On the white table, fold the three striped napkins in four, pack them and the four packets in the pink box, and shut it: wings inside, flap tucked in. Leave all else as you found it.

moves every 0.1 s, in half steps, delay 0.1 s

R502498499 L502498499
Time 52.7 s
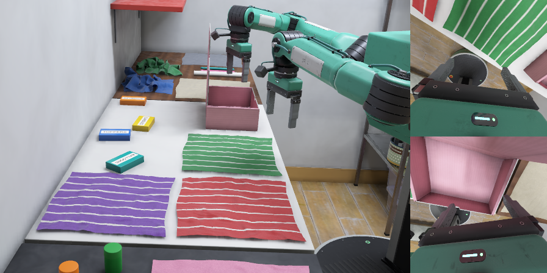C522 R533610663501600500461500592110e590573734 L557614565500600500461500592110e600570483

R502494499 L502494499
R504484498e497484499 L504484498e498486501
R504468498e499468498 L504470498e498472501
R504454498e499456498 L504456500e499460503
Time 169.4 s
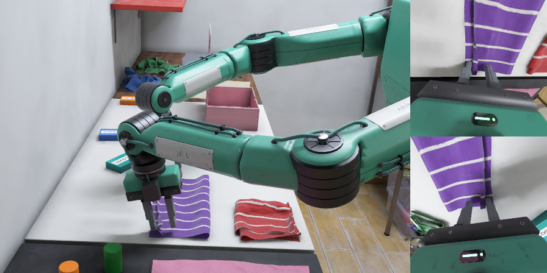C522 R483641518519598500402519502032e540569582 L482640461519598499598481499032e549577410

R494502501500500527500 L495504503500500527500
R483500502500500518500 L484500503500500518500
R472500502 L474500502
R465500501 L465500501501500502500
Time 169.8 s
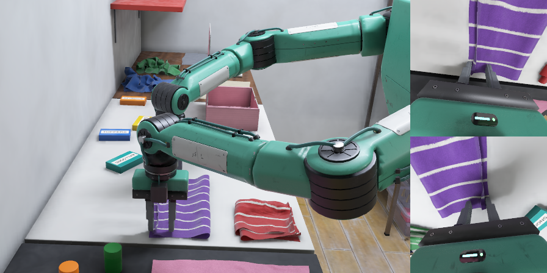C522 R481642519501600500400501502032e540568589 L480641462501600499600499499032e552577405

R465500501500500500500 L463498502
R465498501 L465496501
R466496503 L467494501
R470490501 L468490502
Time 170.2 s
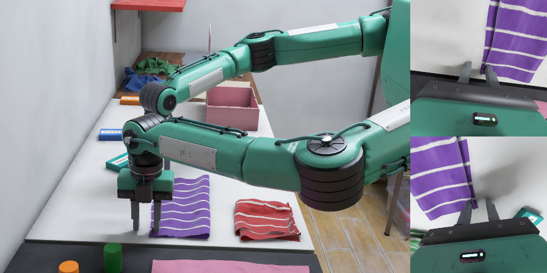C522 R473642519501600500400501502032e540569582 L472641462500600500600500499032e549577410

R474484502 L472484502
R486474503 L483474502
R495466503 L494466501
R501468502 L501468502
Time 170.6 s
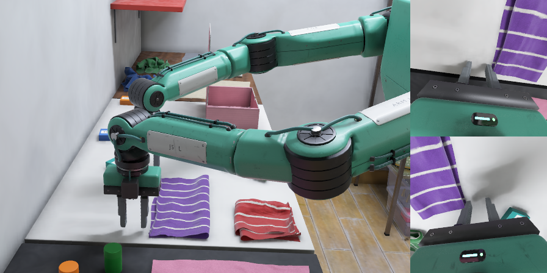C522 R467638519501600500400501502032e539567576 L465637462500600500600500499032e546574415

R503476501 L503476501
L503488501
R501494502
hold
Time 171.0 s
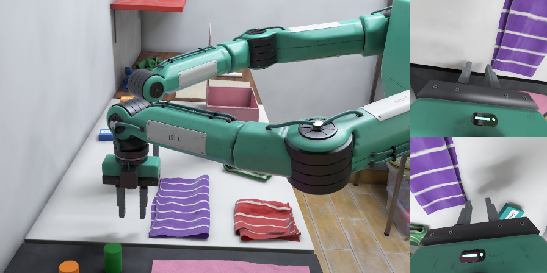C522 R467634519500600500400500502032e539565577 L465633462500600500600500499032e546573415

hold
R510492497499504503508 L503494501500506500508
R517488494499510503500e501490511 L503488501500512500500
R522482491498516505500 L503482501502516499500
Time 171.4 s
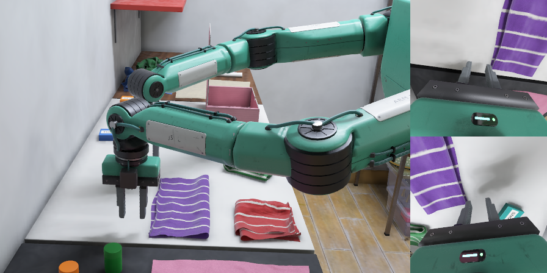C522 R468634518499600500400499504040e539564579 L465633462500600500600500496040e546573415

R527476487496522506500 L504480500502520499500
R532470480495528509500 L504478498502528499500e496486502
R536468474495532509500 L504476500502532499500e496484502
R539472470495534509500 L506476499504534498500e496488502
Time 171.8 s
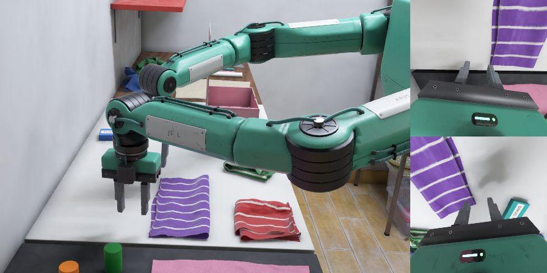C522 R472629515495600498402495519040e539562584 L465630462501600501598499481040e546571414

R538474468496534511500 L508480498504534498500
R535476467495534512500 L508482498504534498500
R533480466494534510500 L508484498502534499500
R532484465495534509500 L509486500502534499500
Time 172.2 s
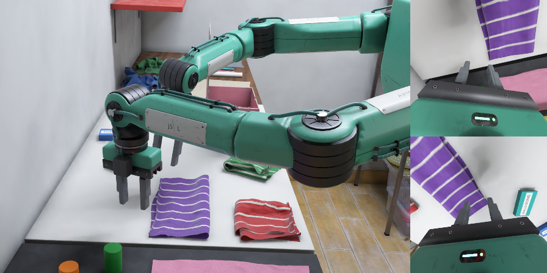C522 R480624508486599498410488543040e539559587 L466626461503600503590499457040e546569413

R531486463495534509500 L510488502504534498500
R530490461496534511500 L511492499504534498500
R528492462496534511500e498494474 L511494499502534499500
R527496460494532510500e498500468 L512496501502534499500
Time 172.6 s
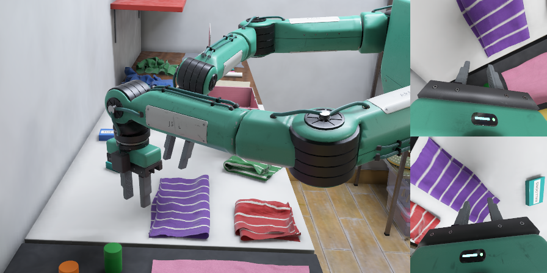C522 R486621500478598499425484565040e539559584 L468624461505600504576499435040e546568411

R524498457491532509500e499506467 L512498501502534499500
R525502455490534507500e500508464 L513502500503534501500
R524506453490534507500 L513504500504536500500
R522508449491534509500 L515504499504536500500e501502497
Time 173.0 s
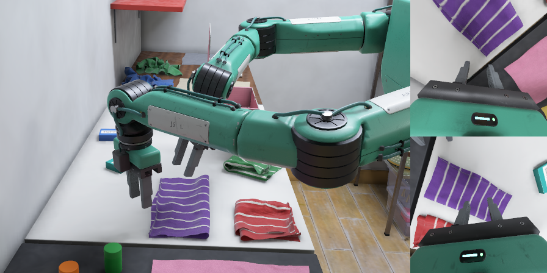C522 R492622489471596501448484584040e538559575 L471624460506600504554501416040e547569409

R521508447491534509500 L516504501503534501500e503498496
R522512445491534509500 L519508502503534501500e505500493
R519516444491532509500 L521510501503534501500e505508493
R518518442491532509500 L521512501503534501500e507510492
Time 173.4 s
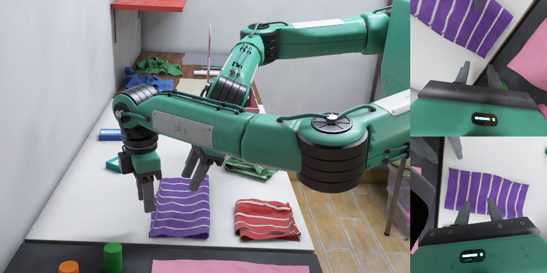C522 R496624479466594502469486594040e539561567 L473626460507600505533503406040e548568407

R517520443491532509500 L521514501504534500500
R515520448491530509500 L519514502503530501500
R512518456492524506500 L517514503503526501500
R508514467495518504500 L512510503502520499500
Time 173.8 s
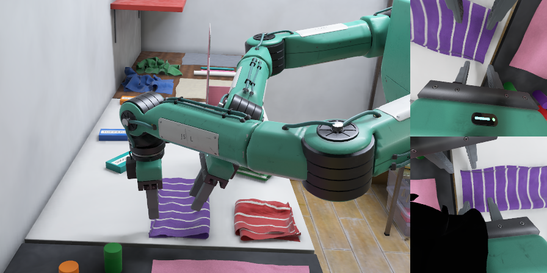C522 R499629466461592505493491599040e542565553 L477629460508600506509505401040e550570405

R505508478497512504500 L510506502500512500500
R505504488 L505502502500506500500
R504500498498502501500
hold
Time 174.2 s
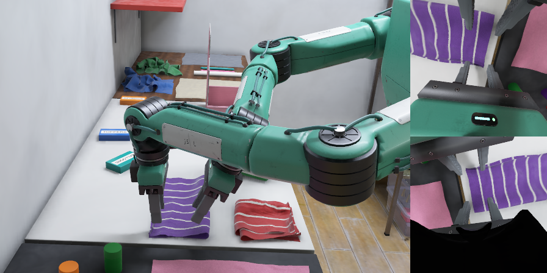C522 R500631460460591507503494600040e544568546 L479631460508599506498506400040e551571404

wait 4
R501496502
hold
R501498502
hold
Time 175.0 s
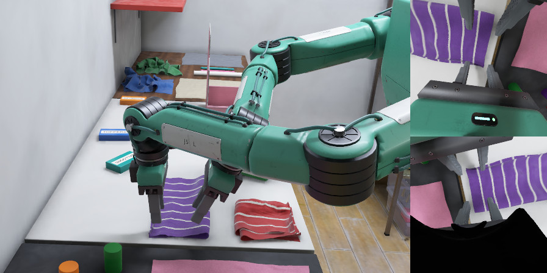C522 R499631460460591507503494600040e544568547 L479631460509599506498506400040e551571404

hold
R504506503 L509506505
R505516502 L514516506
R505530502 L514530506
R505538502 L510538506
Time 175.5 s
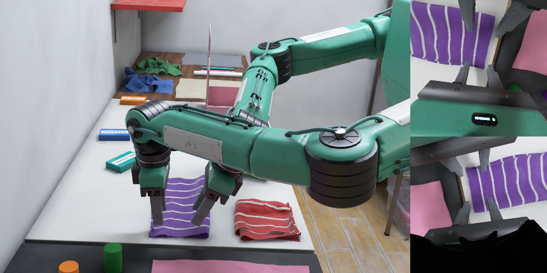C522 R500634460460591507503494600040e545570546 L480634461508599506498506400040e552573404

R504538503 L507536505
R504526503 L504526503
R504512503e503502496 L503512501
L503502501
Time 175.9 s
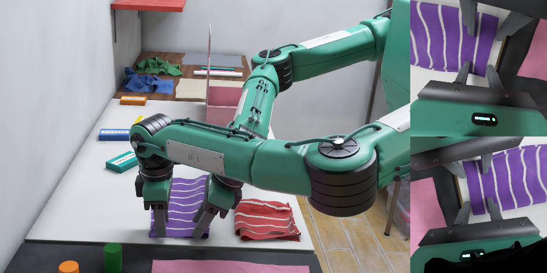C522 R500641461460591507503494600040e546573546 L481641461509599506498506400040e552576404

hold
hold
hold
R501500502 L501500502
R501502502 L501502502
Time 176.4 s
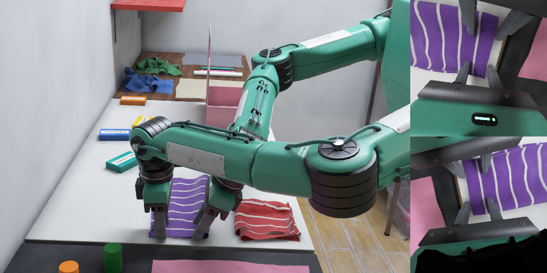C522 R500641461460591507503494600040e546573546 L481641461509599506498506400040e552576404

R501504502 L501504502
R501504502 L501502502
R501504502 L501504502
R501506502
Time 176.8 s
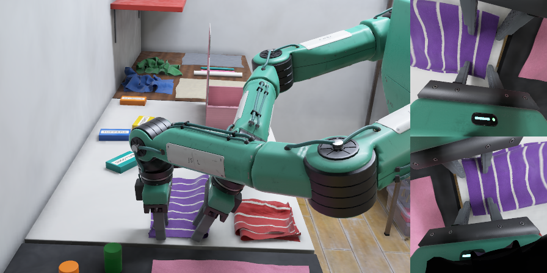C522 R500642460460591506503494600040e546573545 L481642461508599506499506400040e552577405

hold
hold
hold
R502506504502500499492 L503504501500500500492
hold
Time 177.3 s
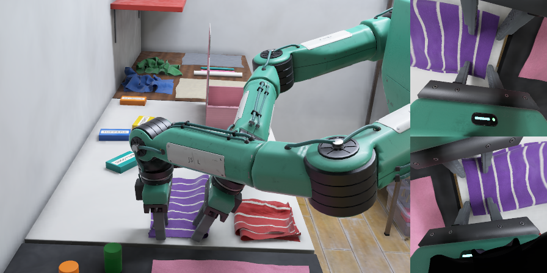C522 R500642460460591506503495600039e546574545 L481642461508600506499506400039e552577405

R500504504502500499492 L503504501500500500492
R501504506
R500504509502500499492 L502504504499500498492
hold
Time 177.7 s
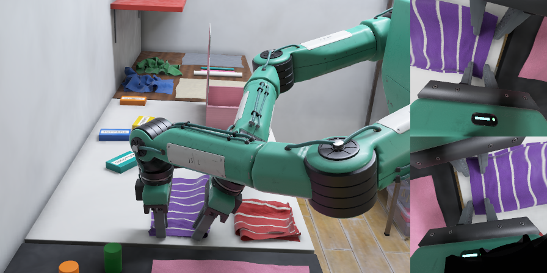C522 R500642460460591506502495600027e546574545 L481642461508600506499506400024e552577405

R501504506502500499492 L504504503502500499493
L503504501
R502504504500500500495 L502504499500500500496
L503504501
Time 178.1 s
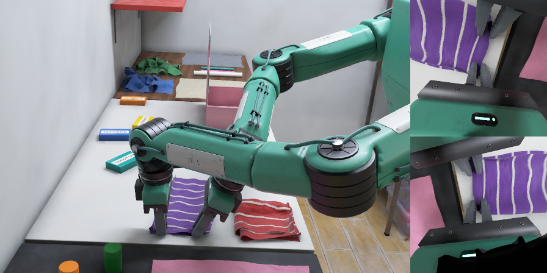C522 R500642460460591506502494600012e546574545 L481642462508599506499506400010e552577405

R501504502500500500497 L503506501500500500497
R501504502
L503506501
hold
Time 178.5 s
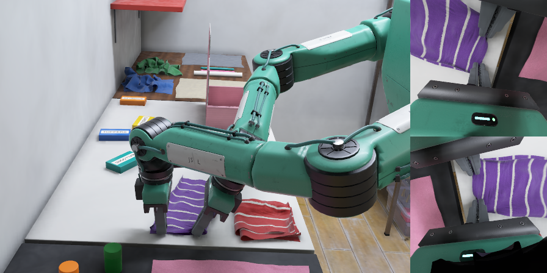C522 R500642461460591506502494600003e546574545 L481642462508599506499506400004e552577405

R501506502500500500497
R501504502
hold
L503504501
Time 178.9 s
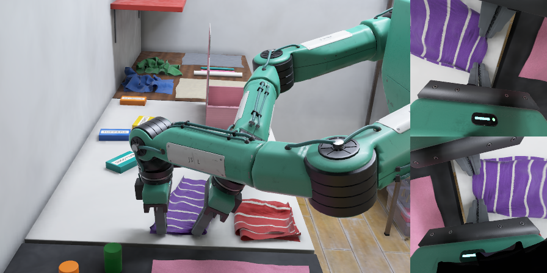C522 R500642461459591507502494600003e546574545 L481642462508599506499506400004e552577405

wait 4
L501498502
hold
hold
hold
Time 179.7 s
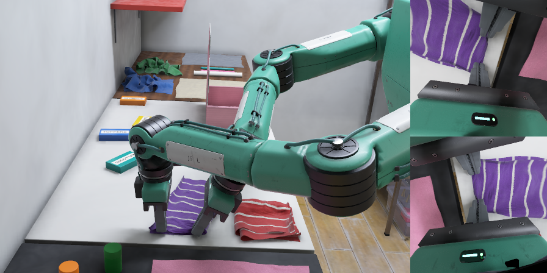C522 R500642461459591507502494600003e546574545 L481641462508599506499506400002e552577405

L502504499500500500514
hold
hold
hold
hold
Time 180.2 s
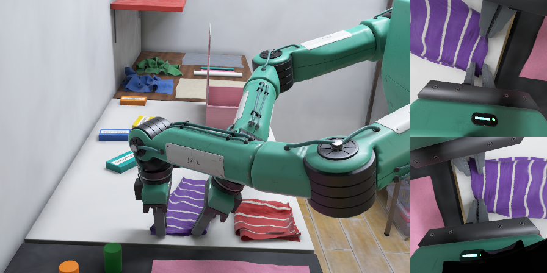C522 R500642461460591507502494600003e546573545 L481642462508599506499507400016e552577405

hold
L504484500493500499524
L505474502487500500500
L504476513485500501500
L507486523489500501500
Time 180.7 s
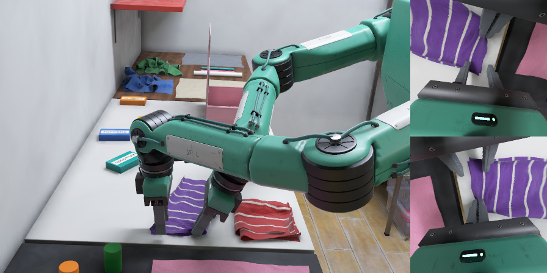C522 R500642461459591507502494600003e546573545 L481638462508600499499499400040e550574406

L507494519494500501500
hold
hold
hold
hold
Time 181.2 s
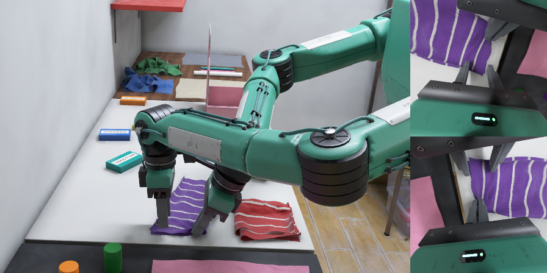C522 R500642461460591507502494600003e546573545 L482638464508600496499496400040e549574408

L501498502
hold
L498498501
hold
L501498502
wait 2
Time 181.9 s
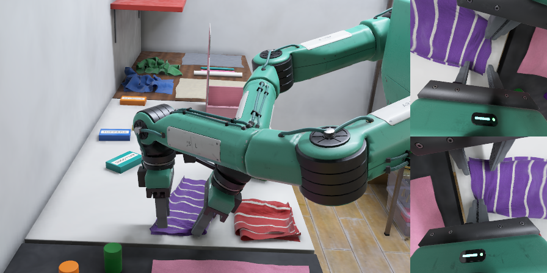C522 R500642461460591507502494600003e546573545 L481638465508600496499497400040e549574408

L501506502
L502514504
L504516503502502499500
L504514503
L503508501
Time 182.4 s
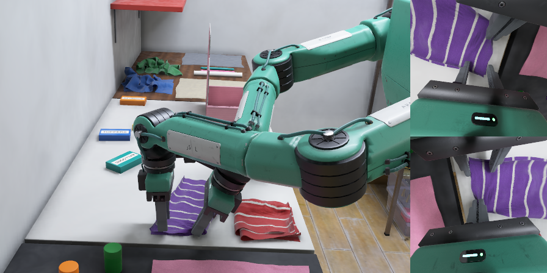C522 R500642461460591507502494600003e546573545 L482640465508600497498497400040e549575409

hold
hold
hold
L501502502
L501506502
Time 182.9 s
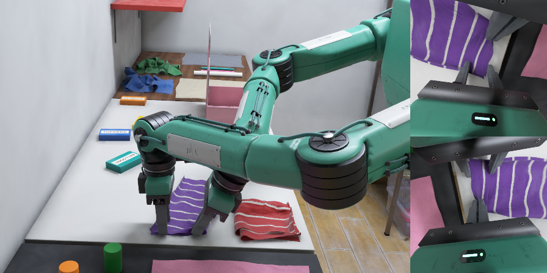C522 R500642461460591507502494600003e546573545 L482641465508600497498497400040e550576409

L503506501
L503506501
hold
hold
L503506501
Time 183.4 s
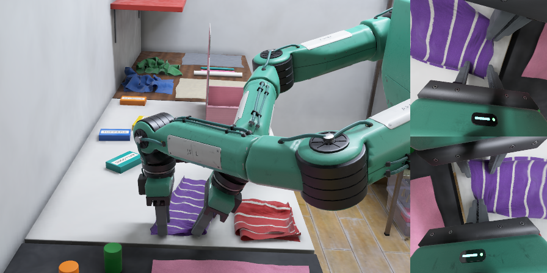C522 R500642461459591507502494600003e546574545 L482642465508600498498498400040e550576409

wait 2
L503506501497500499492
hold
L503506501497500499492
hold
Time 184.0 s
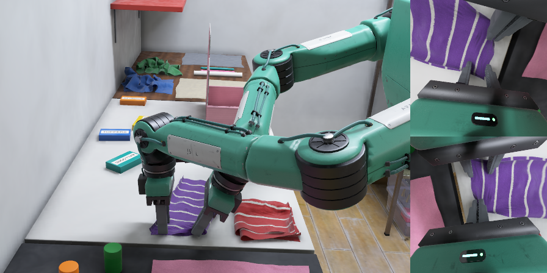C522 R500642461459591506502494600003e546574545 L482642465508600497498498400026e550576409

L504506498499500498492
hold
L502506499498500501492
hold
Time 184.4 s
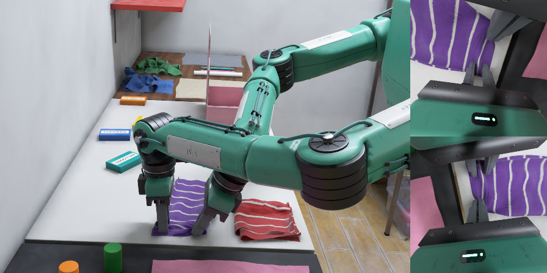C522 R500642461459591507502494600003e546574545 L482642465508600498498498400011e550577409

L504506498497500499496
hold
L502506499499500498497
hold
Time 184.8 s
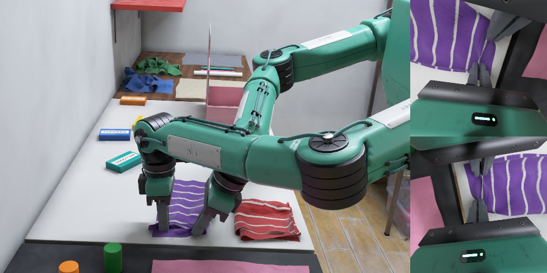C522 R500642461459591507502494600003e546574545 L482642465508600497498497400005e550576409

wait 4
L503504501
hold
L502506499
hold
hold
L501498502
hold
L501500502
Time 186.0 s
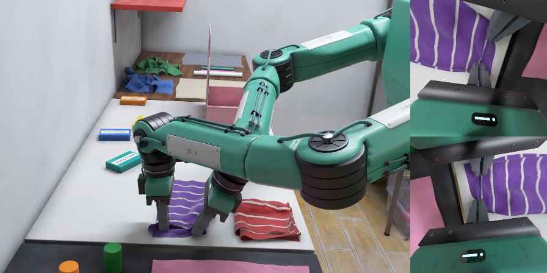C522 R500642461459591507502494600003e546574545 L482642465509600497498497400003e549576409

hold
L501498502
L501498502500500500497
hold
hold
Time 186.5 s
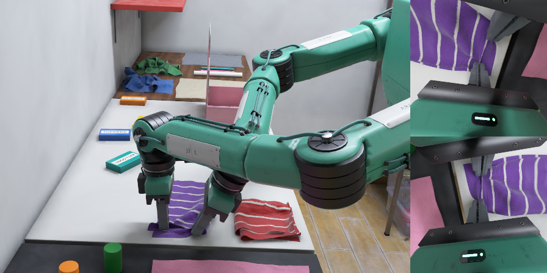C522 R500642461459591507502494600002e546574545 L482642465509600497498497400002e549576409

hold
L502500499500500500514
hold
L501500502
hold
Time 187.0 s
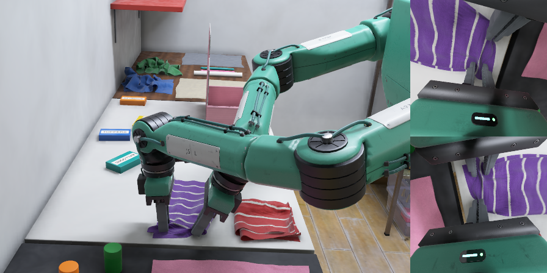C522 R500642460459591507502494600003e546574545 L482642465510600497498497400016e549576409

hold
hold
L502494499502500504524
L504490498504498505500
L504484498506498504500
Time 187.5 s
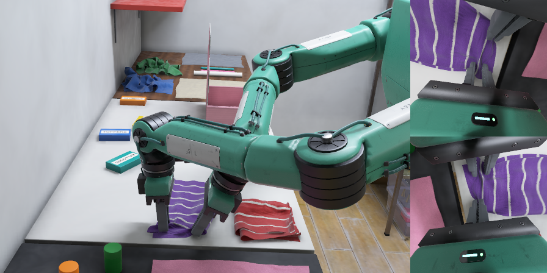C522 R500642461460591507502494600003e546573545 L482642465508600498498498400019e550576409

L504482498506498504500
L502486499505500502500
hold
L501498502500500500500
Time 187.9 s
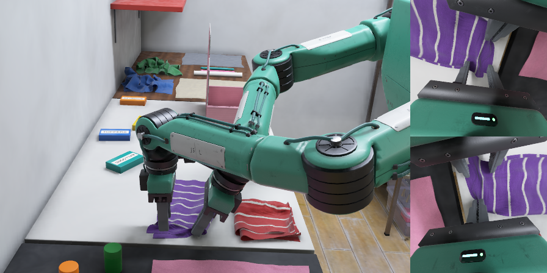C522 R500642460459591507502494600003e546573545 L482639464506600502499502400040e551576405

L501498502
hold
L500504500
L501508502
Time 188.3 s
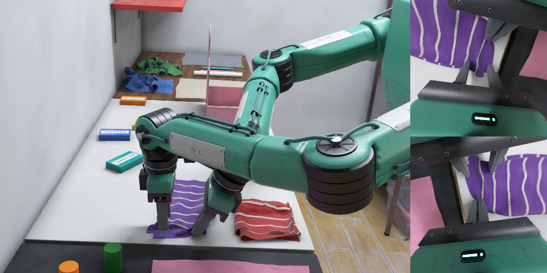C522 R500642461459591507502494600003e546573545 L482639464506600502499502400040e551576405

L501512502
L501510502499500498500
hold
hold
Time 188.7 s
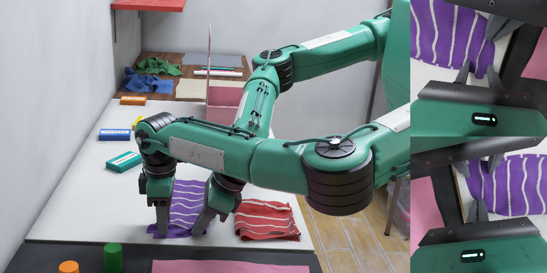C522 R500642460459591507502494600003e546573545 L482641464507600502499502400040e551577406

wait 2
L501500502
L501502502
L503506501
L503506501
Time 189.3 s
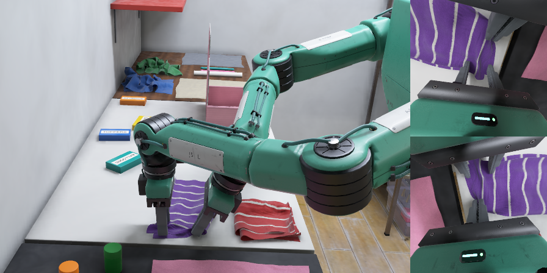C522 R500642461459591507502494600003e546573545 L482642464507600502499502400040e551577407

L503508501
L503508501
hold
hold
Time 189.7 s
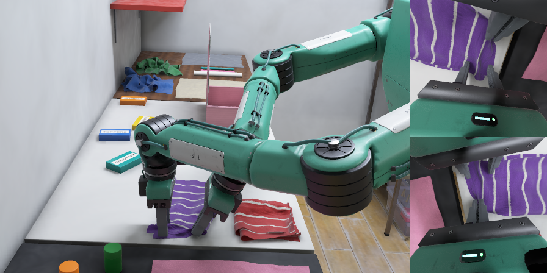C522 R500642461459591506502494600002e546574545 L482642464507600502499502400040e551578407

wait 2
L503508501502500499492
hold
L503508501500500500492
L504506503500500500492
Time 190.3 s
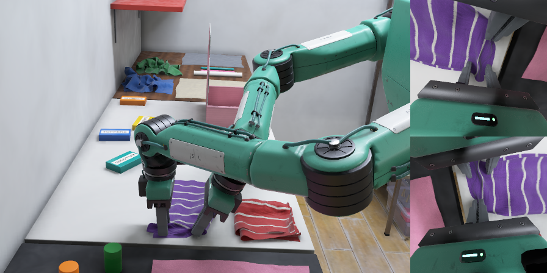C522 R500642461459591507502494600003e546574545 L482642464506600502499502400032e551578407

hold
L503506501502500499492
L503508501
L503508501499500498493
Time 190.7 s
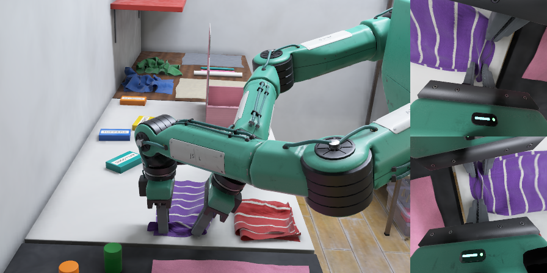C522 R500642461459591507502494600002e546574545 L482642464506600502499502400017e551578406

hold
L503506501500500500496
hold
L503508501500500500497
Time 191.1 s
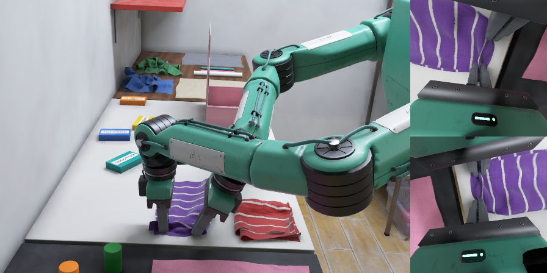C522 R500642461459591507502494600002e546574545 L482642464506600502499502400005e551578407

hold
hold
L504506503
L504508503499500498497
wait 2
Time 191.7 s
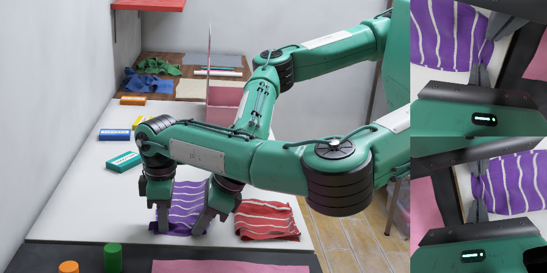C522 R500642461459591507502494600002e546574545 L482642464506600502499502400003e551578407

L504506503
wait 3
R502496504 L504498503
R502484508 L503488505
R502468513 L503474510502500499500
R503456516 L503462514
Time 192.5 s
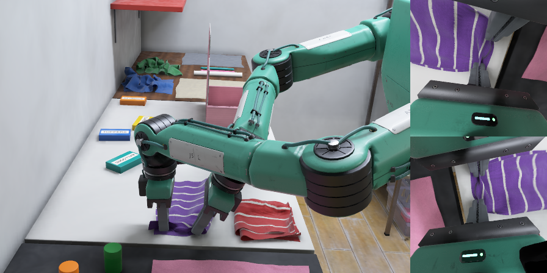C522 R500641461460591507502494600002e545572547 L481641465507600502499502400003e551577407

R503452521500502500500 L503458516
R502454521499502498500 L502458517500502500500
R502456521497500499500 L502462519497502499500
R501458524496500500500e488476535 L502464521496500500500
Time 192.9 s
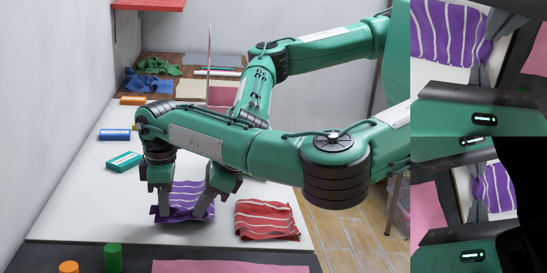C522 R500631465460592506503494600002e543568553 L482633468507600502498503400003e549574408

R502460528494500501500 L502464523494500501500
R504462531493500499500 L502466526494500501500
R504468536493500499500 L502470532493500499500
R501472539493500499500 L501474535493500499500
